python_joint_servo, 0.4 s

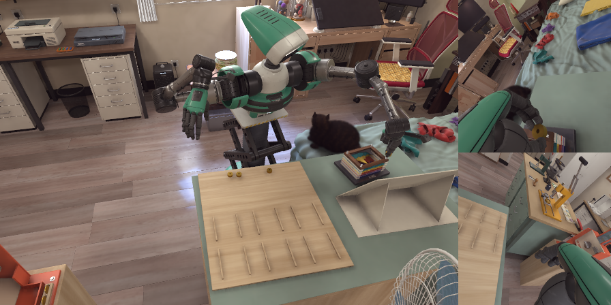R joints 131 102 -70 128 -100 115 -126, 327 -449 309, 0 0 -100, 76 -65 0, 96, tips 15 -12 123, 21 106 124, 4 106 125, -13 107 122, -28 104 102. L joints 120 27 -120 62 95 -112 146, 588 294 120, 1 0 -100, 50 -87 0, 17, tips 15 -30 124, 23 -63 125, 6 -62 125, -10 -43 56, -22 -42 51. Torso joints 191. Base. Camera 1133 -711 925, -68 32 -66, 42 91 0
right.servo_j([2.290, 1.775, -1.228, 2.226, -1.744, 2.010, -2.198])
right.gripper.move(0.096)
right.move_thumb(0.015, -0.012, 0.123)
right.move_index(0.021, 0.106, 0.124)
right.move_middle(0.004, 0.106, 0.125)
right.move_ring(-0.013, 0.107, 0.122)
right.move_little(-0.028, 0.104, 0.102)
left.servo_j([2.091, 0.465, -2.087, 1.082, 1.655, -1.949, 2.556])
left.gripper.move(0.017)
left.move_thumb(0.015, -0.030, 0.124)
left.move_index(0.023, -0.063, 0.125)
left.move_middle(0.006, -0.062, 0.125)
left.move_ring(-0.010, -0.043, 0.056)
left.move_little(-0.022, -0.042, 0.051)
torso.move(0.191)
base.move(0.000, 0.000, 0.000)

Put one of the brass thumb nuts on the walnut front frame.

left.servo_j([2.071, 0.452, -2.088, 1.060, 1.656, -1.954, 2.545])
left.gripper.move(0.002)
left.move_thumb(0.016, -0.041, 0.121)
left.move_index(0.023, -0.058, 0.124)
left.move_middle(0.006, -0.057, 0.123)
left.move_ring(-0.010, -0.043, 0.055)
left.move_little(-0.021, -0.041, 0.051)
